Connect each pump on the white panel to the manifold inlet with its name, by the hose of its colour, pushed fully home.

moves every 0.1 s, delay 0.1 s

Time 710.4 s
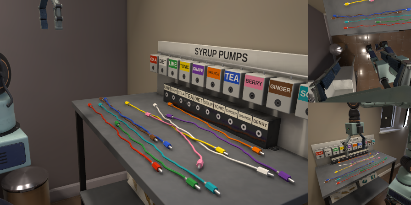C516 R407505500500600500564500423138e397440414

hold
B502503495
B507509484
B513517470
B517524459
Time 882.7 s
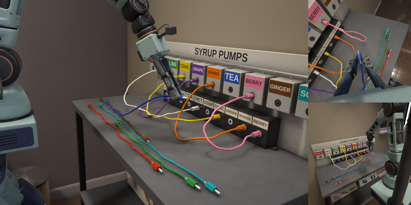C516 R519547446546587483466500406015e413442442

R525484515500481499500
R528492517500481499500
R529497518500481500500
R529500518500481500500
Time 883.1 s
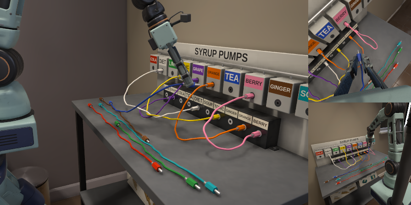C516 R529539452549587497493500400015e416443441

R530502517500481499500
R530504518500481499500
R529507518500481499500
R528511517500482499500
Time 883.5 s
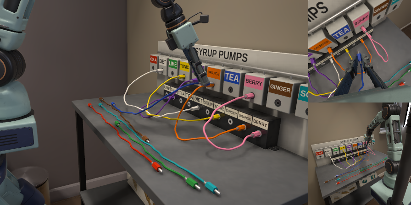C516 R542540460548587510522500402015e429447439

R525513514501483499500
R522514512501486499500
R517512509500491500500
R512509508
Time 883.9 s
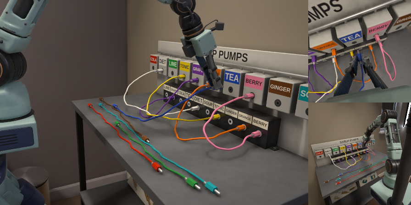C516 R553545466544587522545500411015e442454435

R506505505
R502502502500500499500
R501500500
hold
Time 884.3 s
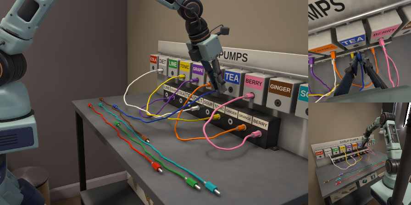C516 R557548469544587523548500412015e446457436

hold
R502501502
R504501504
R505502505
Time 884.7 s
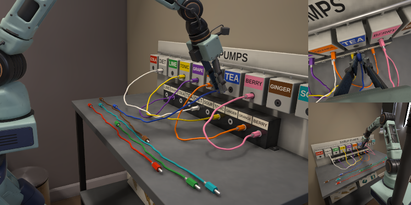C516 R558548469544587524548500412015e446457436

R505501504
R505501503
R505500503
R505500503
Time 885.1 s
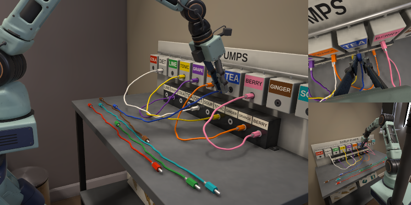C516 R560548471544587524548500412015e449459437

R505500503
R506500503
R507500504
R509500505
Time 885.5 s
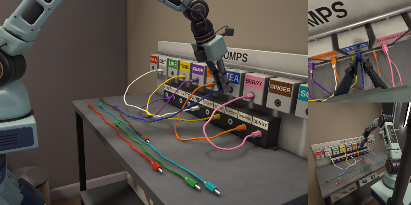C516 R562548472543587523548500412015e450460438

R511499506
R512499506
R514499507
R516499509
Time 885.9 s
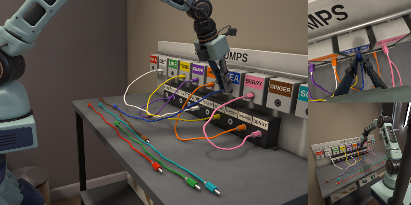C516 R563548473542588523548500412015e453462439

R518499510
R518499510
R514499507
R509500505
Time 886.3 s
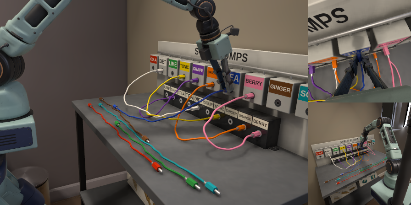C516 R565548473540589522548500412016e455465440

R505500502
R502500501
R501500500
hold
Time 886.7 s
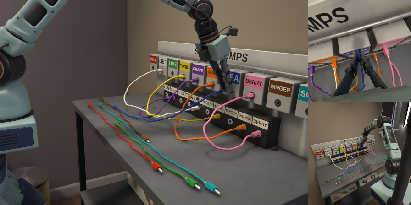C516 R565548473543587523548500412015e453463439

hold
R501500500501500499511
hold
R500500500500500500500
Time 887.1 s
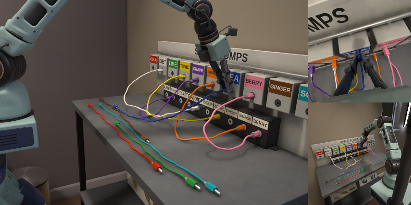C516 R565548473544587524548500412021e453462439

hold
R499499500
R494494498
R488487497
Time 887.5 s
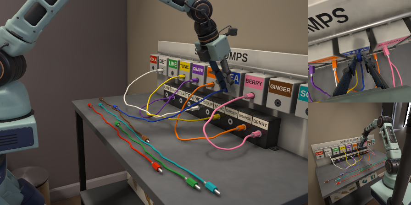C516 R564548473543587524548500412027e453462439

R477483500500496500500
R467485506500491500500
R459491514500487500500
R454498521500483501500
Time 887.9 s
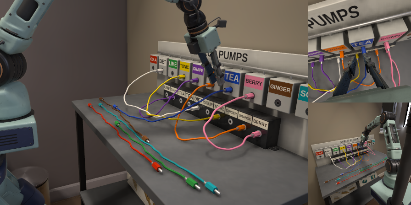C516 R553542475542587528556500417027e444456436

R454503524500482501500
R455506524500481501500
R455506524500481501500
R454507524500481501500
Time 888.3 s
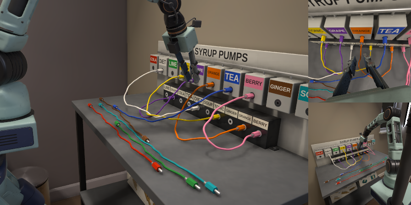C516 R533543485533587537576499435027e434450433

R453507525500481501500
R455506525500482501500
R455506525501482501500
R455506525501481501500
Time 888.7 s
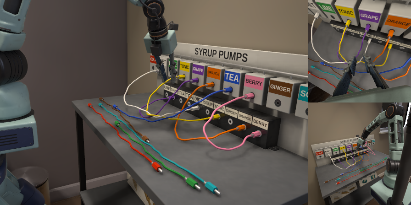C516 R513546497521587545591499458027e428447433

R455507525500481501500
R455506525500481501500
R454506526500481500500
R454506526500481500500
